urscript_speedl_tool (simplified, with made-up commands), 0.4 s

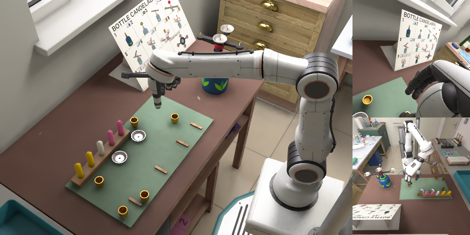R -54 986 968, -2 100 -1, 2 1 100, 43, tips 22 34 177, 33 99 178, 9 99 178, -14 57 94, -30 55 85. Camera 1934, 1 75 66, 100 -1 0

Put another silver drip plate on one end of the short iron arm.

speedl(in_tool([0.108, -0.077, 0.101, -0.02, 0.01, 0.68]), a=5)
rq_move(174)
set_thumb([0.000, 0.000, 0.000])
set_index([0.000, 0.000, 0.000])
set_middle([0.000, 0.000, 0.000])
set_ring([0.000, 0.000, 0.000])
set_little([0.000, 0.000, 0.000])
